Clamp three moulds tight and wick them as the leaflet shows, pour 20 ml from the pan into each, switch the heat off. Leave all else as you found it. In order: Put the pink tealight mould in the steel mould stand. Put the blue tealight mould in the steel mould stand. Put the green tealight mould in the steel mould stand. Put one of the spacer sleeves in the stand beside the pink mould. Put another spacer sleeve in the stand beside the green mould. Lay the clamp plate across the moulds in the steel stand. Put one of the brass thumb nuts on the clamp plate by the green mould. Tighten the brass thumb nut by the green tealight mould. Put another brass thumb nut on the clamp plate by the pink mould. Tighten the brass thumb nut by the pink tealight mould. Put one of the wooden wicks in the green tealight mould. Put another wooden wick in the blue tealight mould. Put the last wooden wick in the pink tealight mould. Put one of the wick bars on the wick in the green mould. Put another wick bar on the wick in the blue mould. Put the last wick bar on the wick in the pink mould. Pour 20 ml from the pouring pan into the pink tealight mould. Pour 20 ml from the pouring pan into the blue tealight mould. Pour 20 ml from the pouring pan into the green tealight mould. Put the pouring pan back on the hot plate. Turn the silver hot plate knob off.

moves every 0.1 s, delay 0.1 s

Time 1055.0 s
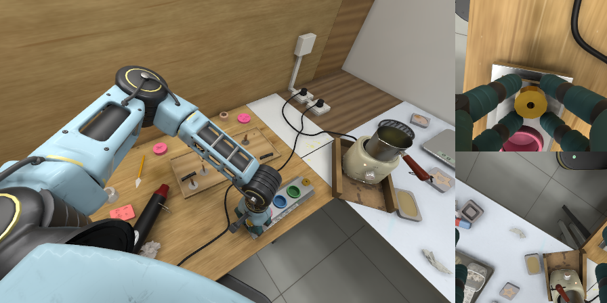C551 R617538240500600500410500544112t519434631i519566631m481566631r481434631e589507173 L519643303499600500431500573011t518513631i519486631m481487631r481515631e458556335 E526551

Lt500494500i500506500m500506500r500495500
Lt500494500i500506500m500506500r500495500
Lt500500499i500505499m500500499r500495500
Lm500500499r500494500
Lt500488494i500516492m500518491r500485493
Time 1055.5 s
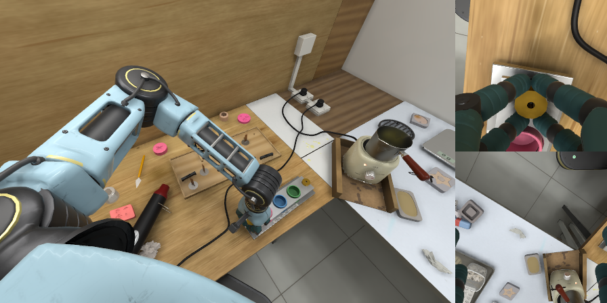C551 R617538240500600500410500544112t519434631i519566631m481566631r481434631e589507173 L519643303499600500432500573000t519508632i519492632m481490632r481509632e458556335 E526551

Lt500477488i500530480m500532480r500472481
Lt500471482i500538469m500540469r500464470
Li500537470m500537471
L498499500500512499500t499481488i500532476m500528479r500472479e501495500
L498499500500534499500
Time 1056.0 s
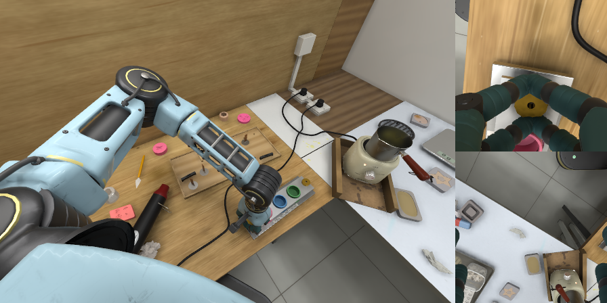C551 R617538240500600500410500544112t519434631i519566631m481566631r481434631e589507173 L519643303499600500432500573000t520501629i519495631m481498629r481505630e458556335 E526551

L498499500500553500500
L498499500500564500500t499481487i500535472m500531476r500467475
L498499500500567500500t499479486i500537469m500532473r500465472e506488500
L498499499500569500500
L498499499500569500500i500538469
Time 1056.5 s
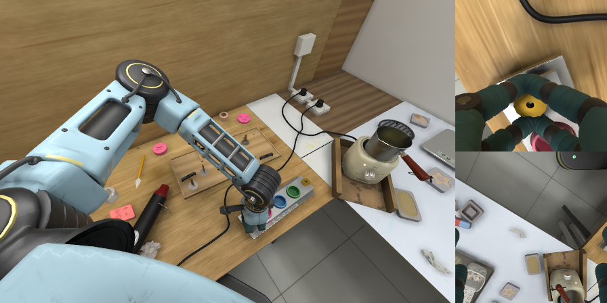C551 R617539240500600500410500544112t519434631i519566631m481566631r481434631e589507173 L519644303500600500496500600000t520500628i519494631m481498629r481506630e459553335 E526551

L498499500500569500500e506489499
L498499500500569500500t498481487
L498499500500569500500e508489498
L498499500500569500500
L498499500499568500500
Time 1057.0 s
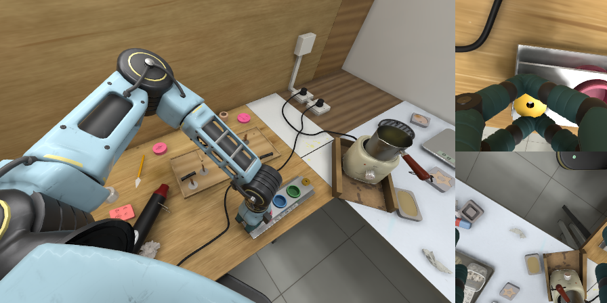C551 R617538240500600500410500544112t519434631i519566631m481566631r481434631e588507173 L519643303499600500583500556000t520499627i519493632m481498629r481507631e462548334 E526551

L498499500499568500500e506490498
L498499501499569499500
L498499501500569499500t498482488m500532474
L498499501500569499500
L498499501500569500500e505491498
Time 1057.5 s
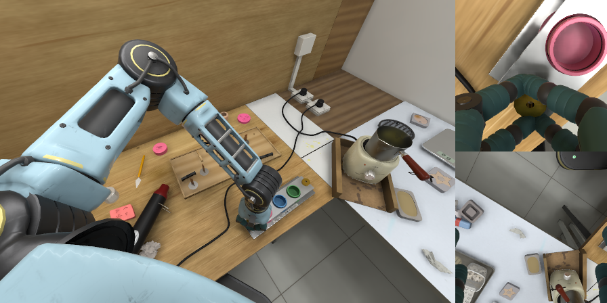C551 R617538240500600500410500544112t519434631i519566631m481566631r481434631e589507173 L519643303500600500587500450000t520498627i519493632m481499629r481507631e465544334 E526551

L498499501499569500500
L499499501499569500500
L499499501500569500500
L500499500500569500500m500529476r500461470e507492497
L500500499500569500500m500525479
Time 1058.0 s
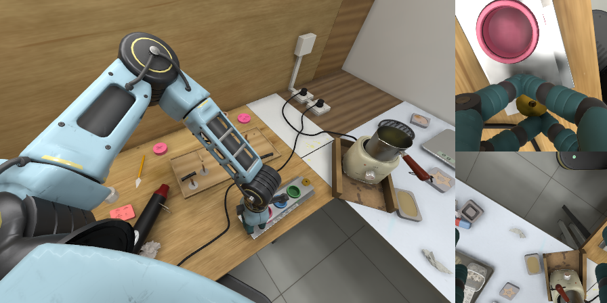C551 R617538240500600500410500544112t519434631i519566631m481566631r481434631e589507173 L519643303500600500513500401000t520497626i519492632m481504626r481511632e467541333 E526551

L499501498499569500500
L499501499499569500500
L498502500499570500500
L499502500500570500500e507495497
L498502500500569500500
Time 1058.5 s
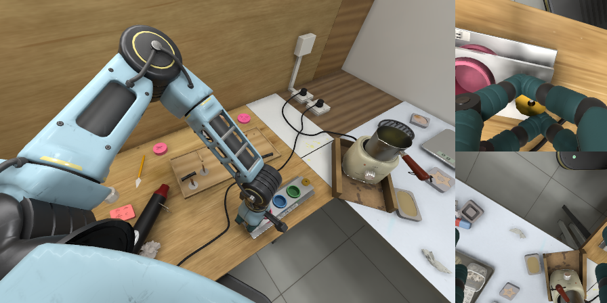C551 R617538240500600500410500544112t519434631i519566631m481566631r481434631e589507173 L520643303500600500416500445000t519497626i519491632m481504626r481509631e469538332 E526551

L498502499500569500500t499484489
L498502500500556500500
L498502500500535500500
hold
hold
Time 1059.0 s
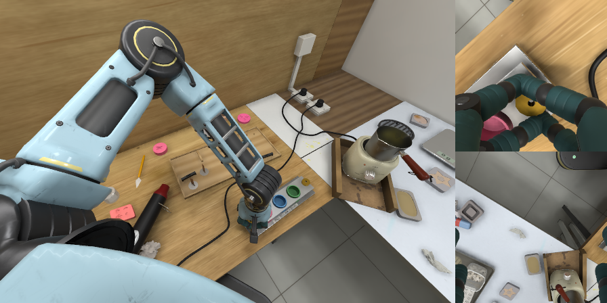C551 R617538240500600500410500544112t519434631i519566631m481566631r481434631e589507173 L520643303500600500402500520000t519497626i519492632m481504625r481510632e470537331 E526551

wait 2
Lm500524480
Lt499491494i500531478m500516488r500468479
Lt499507502i500510493m500496501r500488493
Lt499518505i500494499m500481506r500503499
L498501500500500500500t499519505i500493499m500480506r500505499
